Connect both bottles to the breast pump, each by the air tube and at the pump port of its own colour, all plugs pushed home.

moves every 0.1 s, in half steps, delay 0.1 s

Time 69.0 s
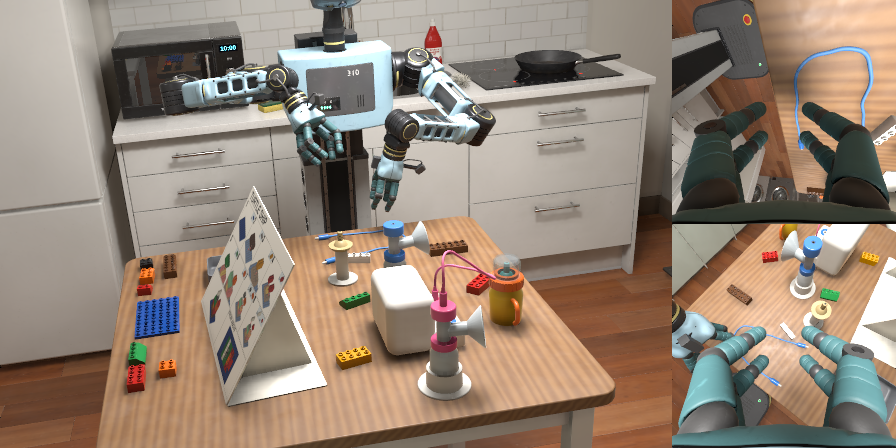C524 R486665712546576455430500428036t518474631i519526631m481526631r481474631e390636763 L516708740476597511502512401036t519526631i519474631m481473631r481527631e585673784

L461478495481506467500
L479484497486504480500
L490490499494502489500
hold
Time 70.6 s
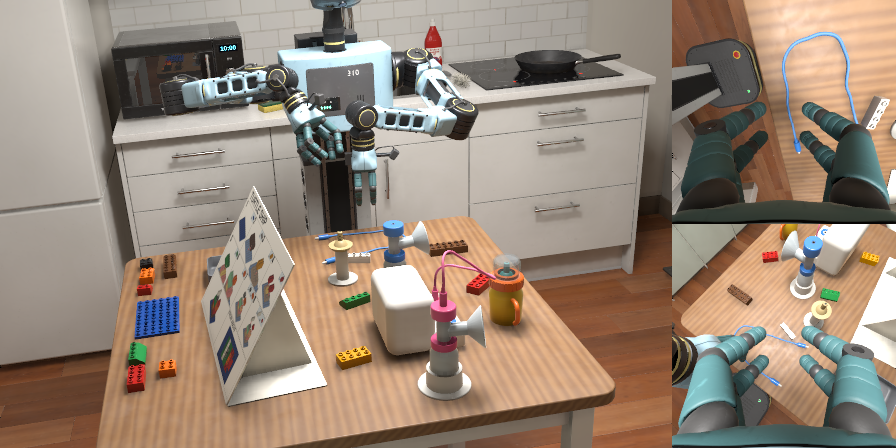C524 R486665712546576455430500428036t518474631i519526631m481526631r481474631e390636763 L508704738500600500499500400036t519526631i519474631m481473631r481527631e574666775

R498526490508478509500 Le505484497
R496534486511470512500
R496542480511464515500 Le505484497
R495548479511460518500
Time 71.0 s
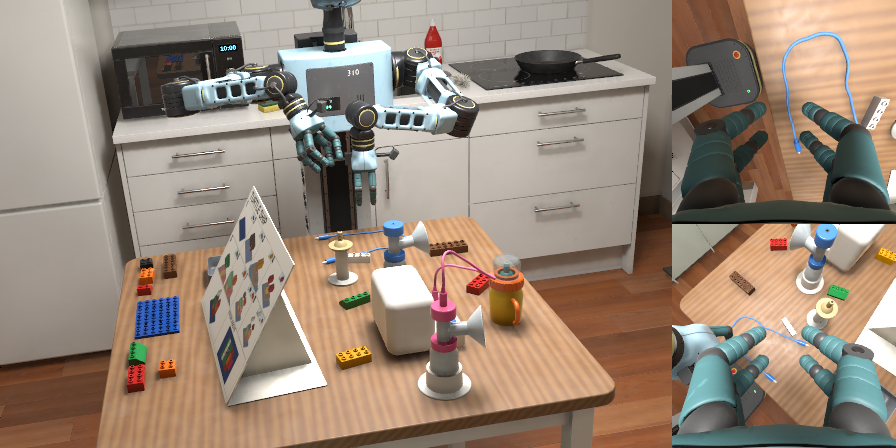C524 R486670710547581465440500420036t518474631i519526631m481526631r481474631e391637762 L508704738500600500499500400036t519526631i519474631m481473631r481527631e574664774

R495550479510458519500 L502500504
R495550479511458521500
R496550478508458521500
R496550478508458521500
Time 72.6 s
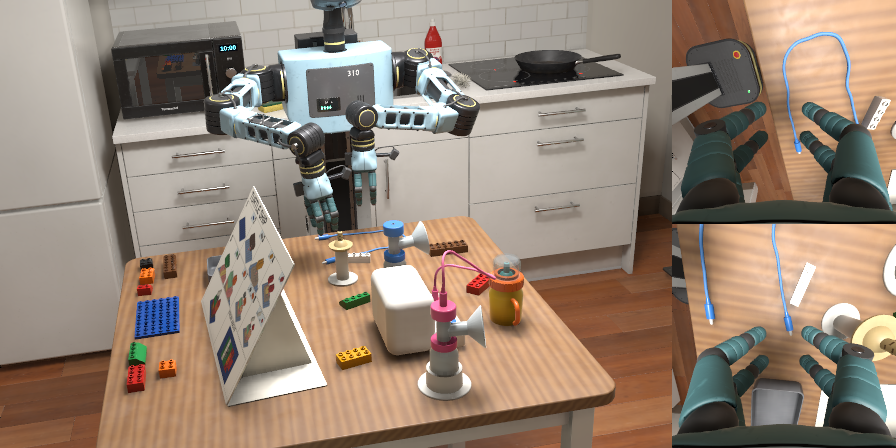C524 R481705695510599504533500406036t518474631i519526631m481526631r481474631e420645747 L509704738500600500499500400036t519526631i519474631m481473631r481527631e575663774

R498538487491468516500
R498528490495476512500
R498514496496486507500
hold
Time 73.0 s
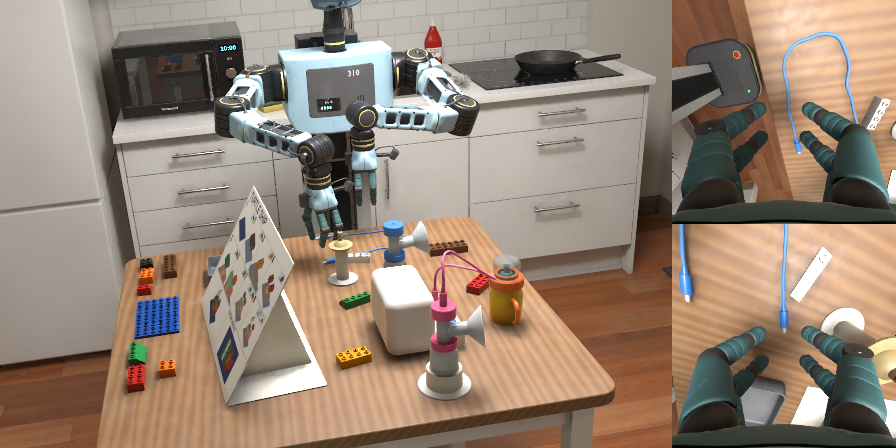C524 R481711693501600501549500413036t518474631i519526631m481526631r481474631e426646746 L509704738500600500499500400036t519526631i519474631m481473631r481527631e575663774

hold
hold
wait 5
R502512504t500505500i500495500m500495500r500505500
R502528504500502500500
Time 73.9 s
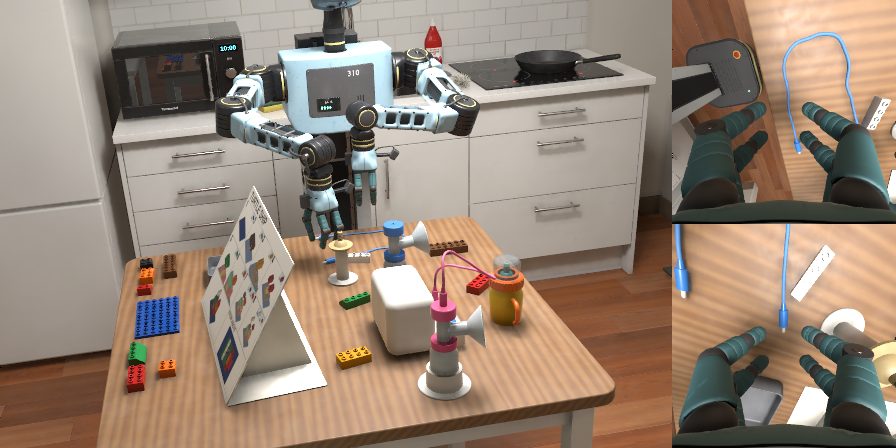C524 R481712692500600500550500414036t518474631i519526631m481526631r481474631e426647746 L509704738500600500499500400036t519526631i519474631m481473631r481527631e575663774

R502546504t500502500i500498500m500498500r500503500
R500558503500502500500t500505498i500493498m500493498r500508498
R500558503t500501500i500499500m500499500r500501500
R500550506
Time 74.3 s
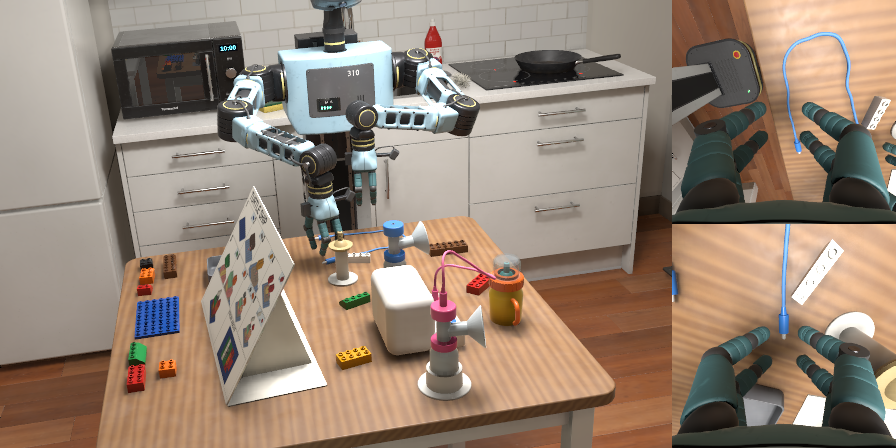C524 R481718692500600500550500413027t518478631i519522631m481522631r481479631e427650746 L509704738500600500499500400036t519526631i519474631m481473631r481527631e575663774

R500536503
R500526503
R500514503
hold
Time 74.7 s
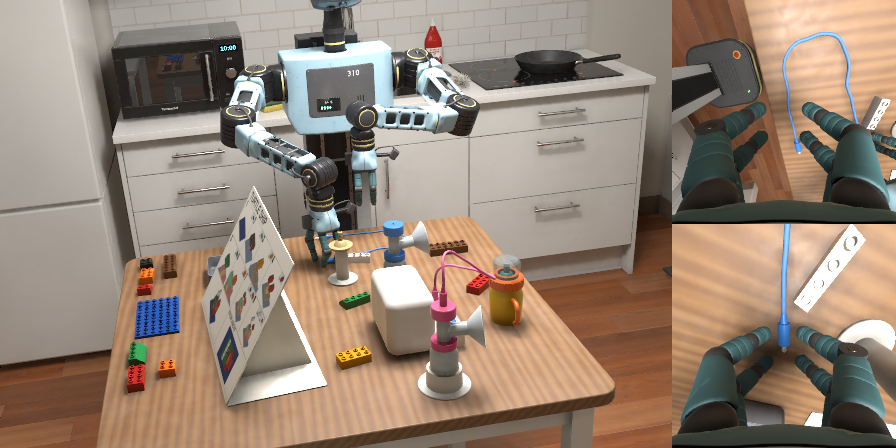C524 R481726693500600500549500413026t518479631i519521631m481521631r481480631e429653746 L509704738500600500499500400036t519526631i519474631m481473631r481527631e575663774

hold
Rt500505500i500496500m500496500r500505500
hold
Rt500505500i500496500m500496500r500505500
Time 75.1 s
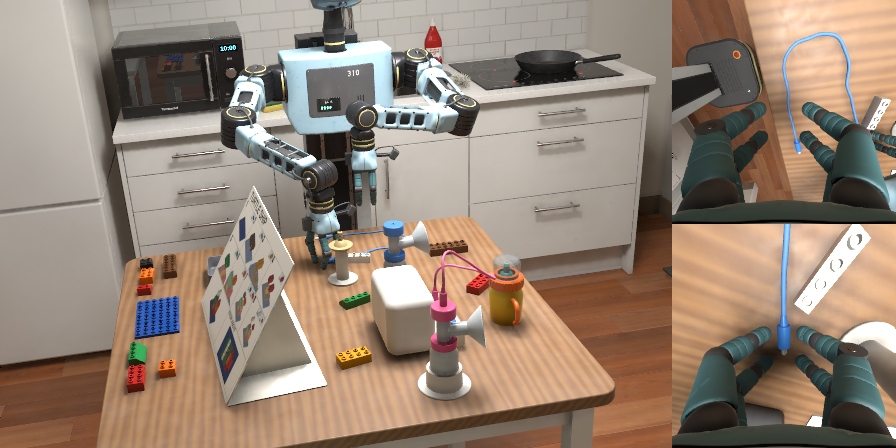C524 R481727693500600500549500413024t518480631i519520631m481520631r481480631e429654746 L509704738500600500499500400036t519526631i519474631m481473631r481527631e575663774

Rt500505500i500496500m500496500r500505500
Rt500505500i500496500m500496500r500505500
Rt500505500i500496500m500496500r500505500
Rt500505500i500496500m500496500r500505500
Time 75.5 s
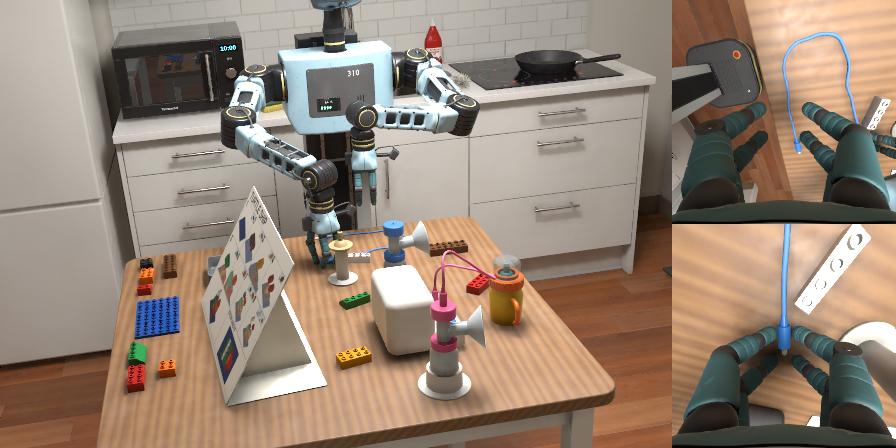C524 R481727693500600500550500413013t518487631i519516631m481515631r481486631e429654746 L509704738500600500499500400036t519526631i519474631m481473631r481527631e575663774

Rt501500500i500501500m500496500r500505500
Rt500500499m500496500r500505500
Rm500496500r500505500
Rm500496501r500504500
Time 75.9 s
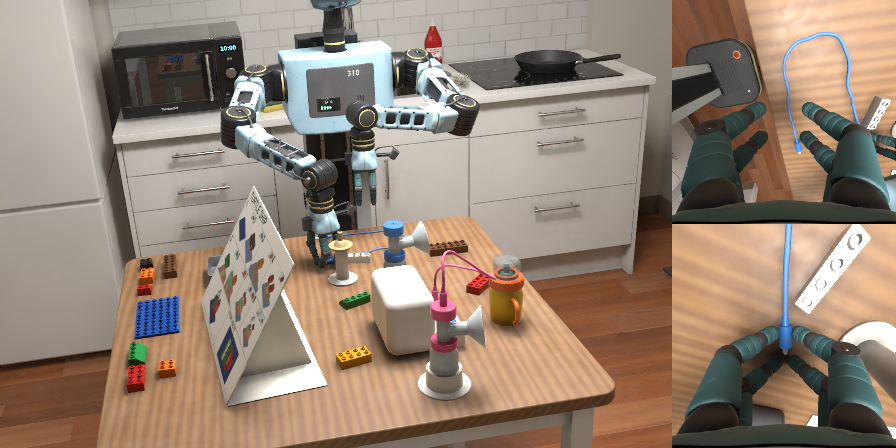C524 R481727693500600500550500413012t519488632i519516631m481511631r481492631e429654746 L509704739500600500499500400036t519526631i519474631m481473631r481527631e575663774

Rm500496500
Rm500495500
Rt500503500i500495499m500496498r500505498
Rt500506498i500490497m500491496r500510495
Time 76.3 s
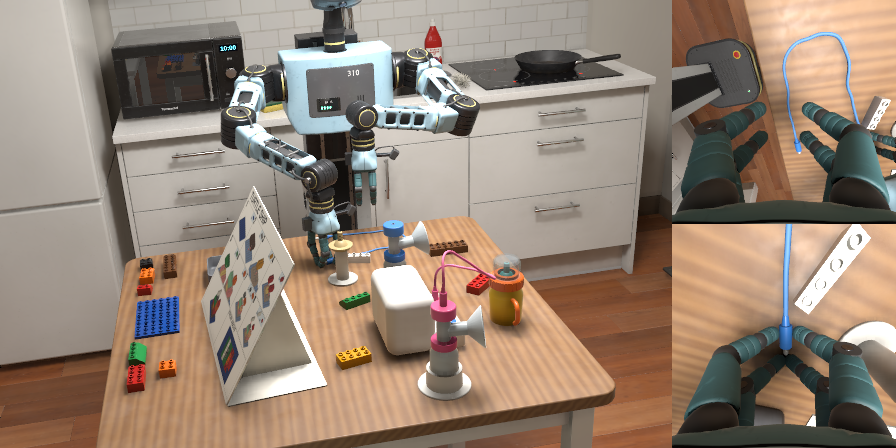C524 R481727693500600500550500413012t518488631i519516631m481508632r481494632e429654746 L509704738500600500499500400036t519526631i519474631m481473631r481527631e575663774

Rt500508497i500487495m500489494r500513493
Rr500512494
Rm500489495r500512494
Ri500489496
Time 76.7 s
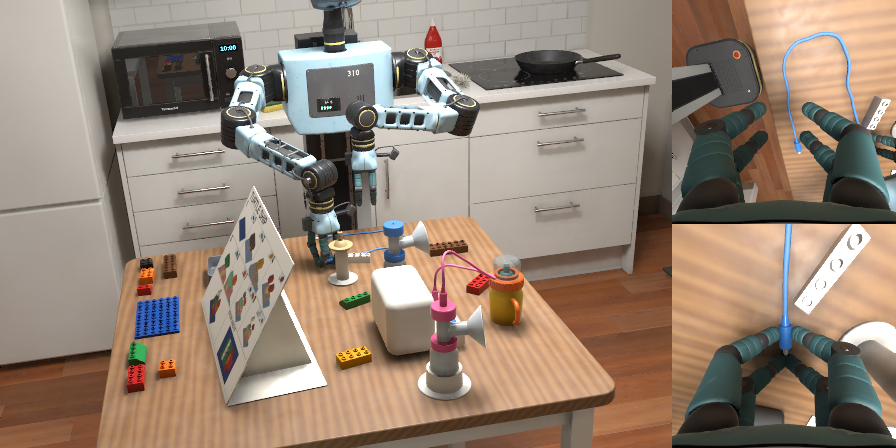C524 R481727693500600500550500413008t518489631i519514631m481507631r481496631e429654746 L509704738500600500499500400036t519526631i519474631m481473631r481527631e575663774

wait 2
R492498500
R483498498e494494500
R470498495
R461498492
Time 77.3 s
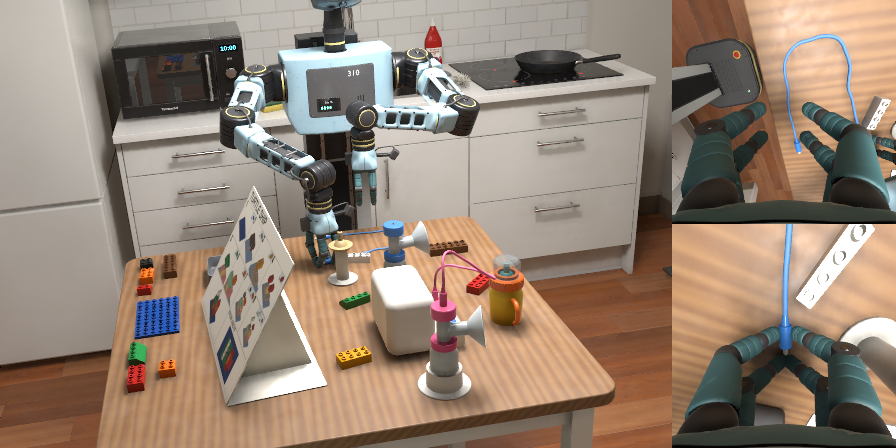C524 R479727692500600500549500413008t518489631i519514631m481507631r481496631e428654746 L509704738500600500499500400036t519526631i519474631m481473631r481527631e575663774

R454498488
R453498487
R460498491
R468498493
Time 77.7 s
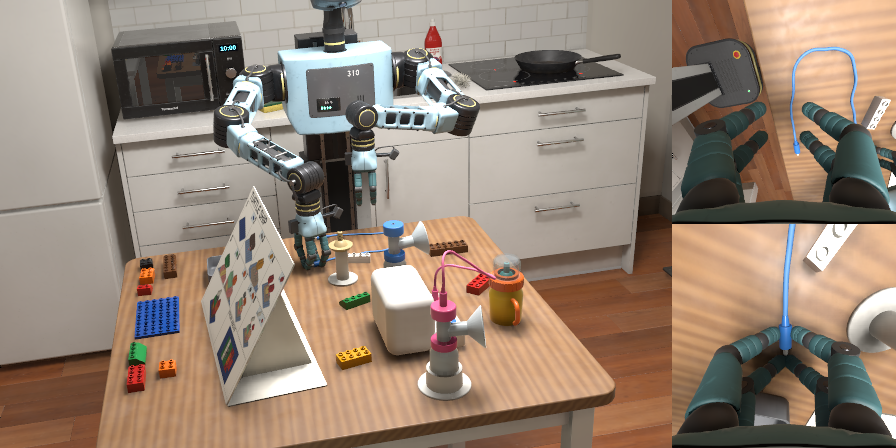C524 R472727690500600500549500413008t518489631i519514631m481507631r481496631e424653747 L508704738500600500499500400036t519526631i519474631m481473631r481527631e575663774

hold
R492498500
hold
hold
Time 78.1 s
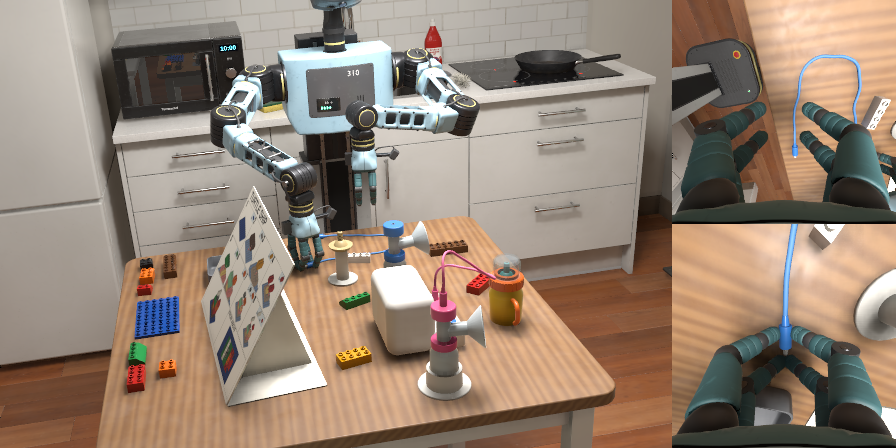C524 R469727689500600500549500413008t518489631i519514631m481507631r481496631e422653747 L509704738500600500499500400036t519526631i519474631m481473631r481527631e575663774

hold
Rt500504498i500494498m500494497r500506497
Rt500499500i500499500m500499500r500499500
Rt500498500i500502500m500502500r500498500
Rt500496500i500504500m500504500r500496500
Rt500490500i500511500m500513500r500486500
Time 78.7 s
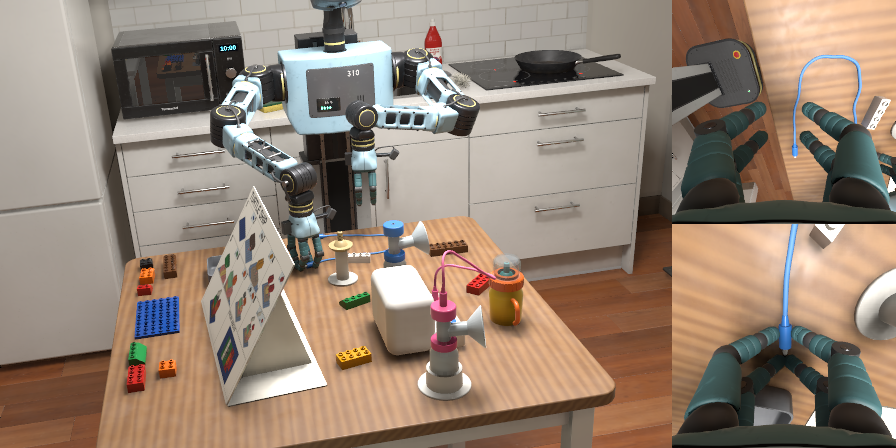C524 R469727689500600500549500413011t518488631i519515631m481508631r481494631e422653747 L509704738500600500499500400036t519526631i519474631m481473631r481527631e575663774

Rt500488500i500512500m500514500r500484500
Rt500492500i500506500
Rt500497500i500501500
Ri500498500
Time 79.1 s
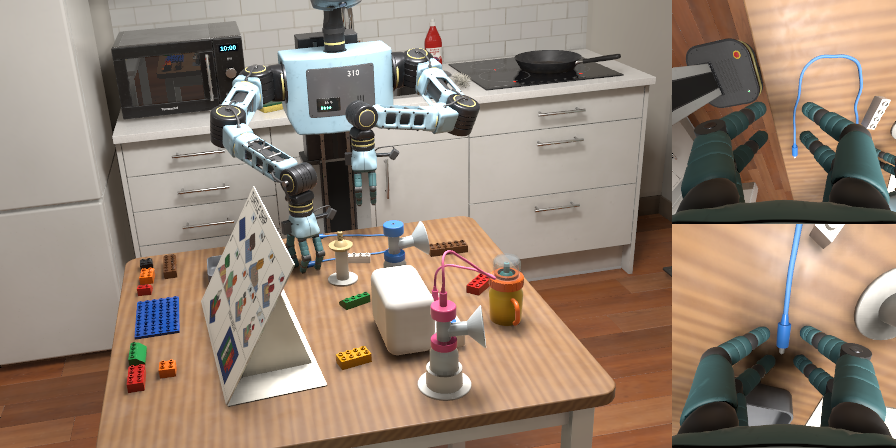C524 R469727689500600500549500413032t518477631i519525631m481520631r481480631e422653747 L508704738500600500499500400036t519526631i519474631m481473631r481527631e575663774

hold
R502496504
R506490505
R513482509
R524472516
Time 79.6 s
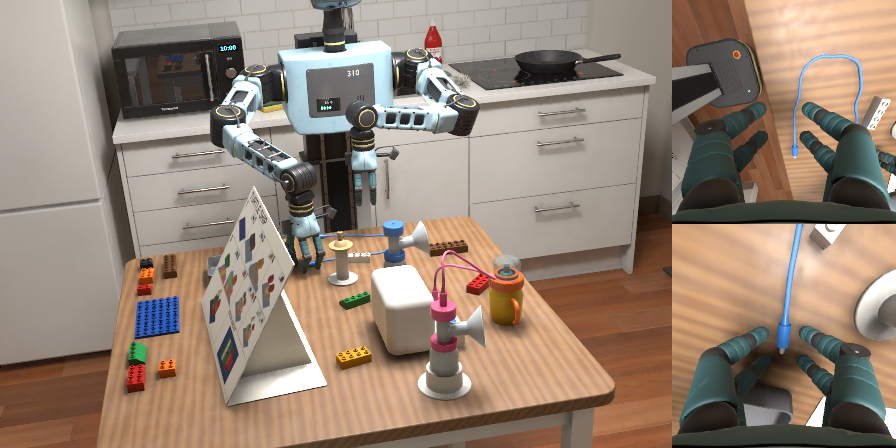C524 R469726689500600500550500413031t518477631i519523631m481523631r481477631e422653747 L508704738500600500499500400036t519526631i519474631m481473631r481527631e575663774

R535468524
R548468530
R548472530
R542478525e517486496
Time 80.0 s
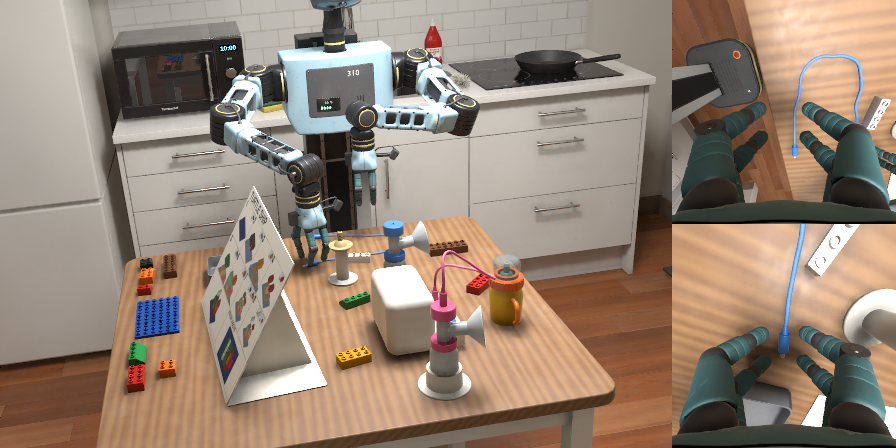C524 R474722692500600500550500413030t518477631i519523631m481523631r481477631e422651747 L508704738500600500499500400036t519526631i519474631m481473631r481527631e575663774

R531484520500502500500
hold
hold
R502498504500500500500
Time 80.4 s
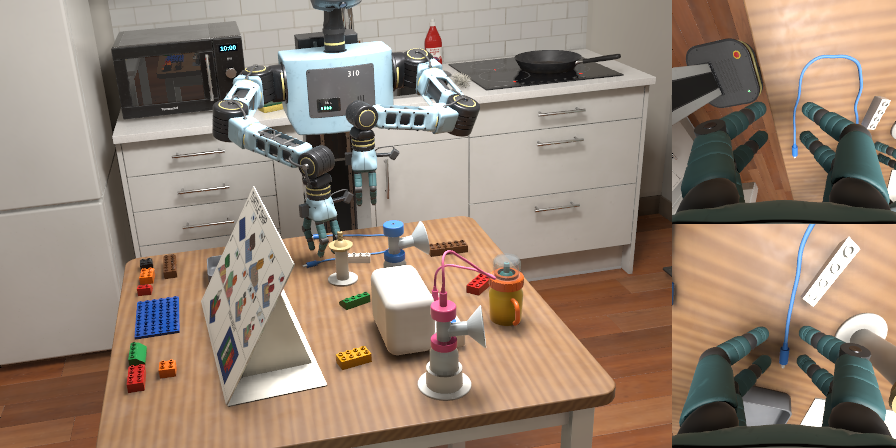C524 R480719695500600500549500413030t518477631i519523631m481523631r481477631e424649746 L509704738500600500499500400036t519526631i519474631m481473631r481527631e575663774

hold
hold
R501504501501504499500t500501500i500497499m500497499r500503499 L487504499
R503510500500510497500t500505499i500492498m500492498r500509498 L470512495500498500500
R504520498501514496500t500501500i500498500m500497500r500503500 L443524489500496500500
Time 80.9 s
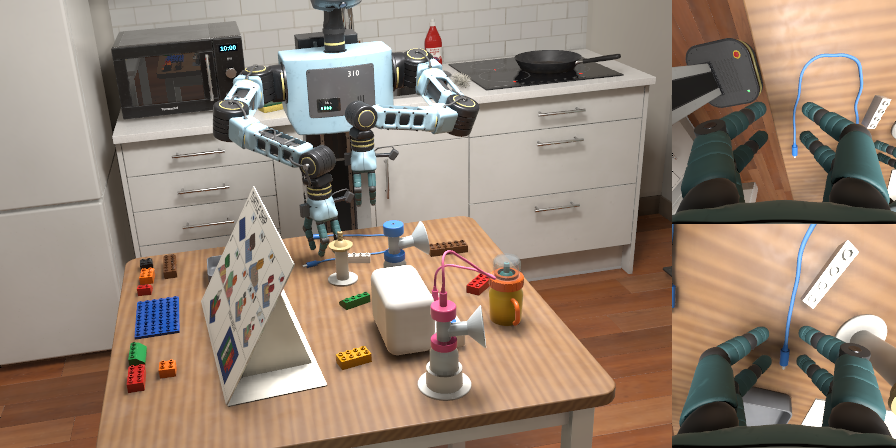C524 R480719696500600500548500412029t518477631i519522631m481522631r481478631e424649746 L508705738500600500500500400036t519526631i519474631m481473631r481527631e575663774

R504528498501514496500t500504499i500494498m500494498r500506498 L423532484499494501500
R503532500t500499501i500502501m500503501r500497501 L408538482499494501500
R503532503501506499500 L406540483499494501500
R503526503 L418534486499494501500
